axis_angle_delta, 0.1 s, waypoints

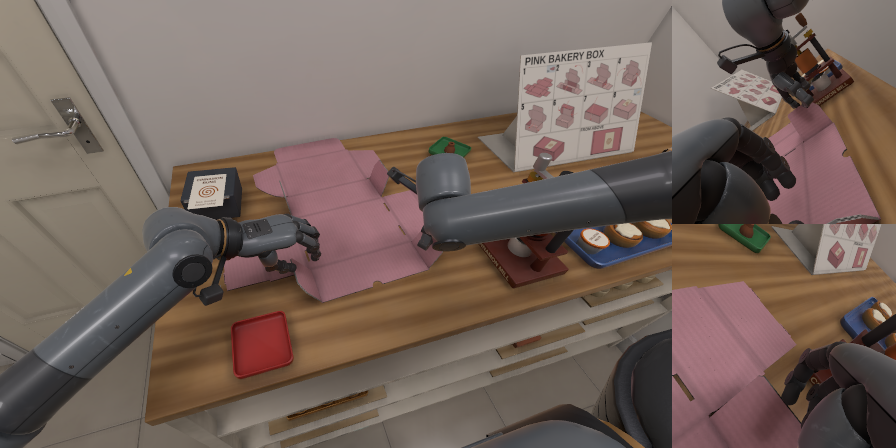R 466 -342 922, -3 11 -99, 35 -93 -11, 25, tips 17 16 107, 26 73 107, 6 43 75, -13 40 67. L 475 -56 947, 8 -36 -93, -18 91 -37, 30, tips 18 -27 122, 26 -73 125, 6 -73 124, -15 -74 121. Base. Head -17 47. Camera 124 -21 1419, 65 -20 -73, -29 -96 0

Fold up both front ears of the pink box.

right position: -0.3 2.7 1.0; rotation: 0.67 0.45 0.59 0.8; gripper: 2.5; thumb: 0.0 0.0 0.0; index: -0.1 -0.3 0.0; middle: 0.0 0.0 0.0; ring: 0.0 0.0 0.0
left position: 0.2 -3.3 0.7; rotation: 0.97 0.24 -0.01 5.7; gripper: 2.4; thumb: 0.2 -0.5 0.0; index: 0.0 0.0 0.0; middle: 0.0 0.0 0.0; ring: 0.0 0.0 0.0
base: 0.0 0.0 -0.1
head: 0.1 0.0
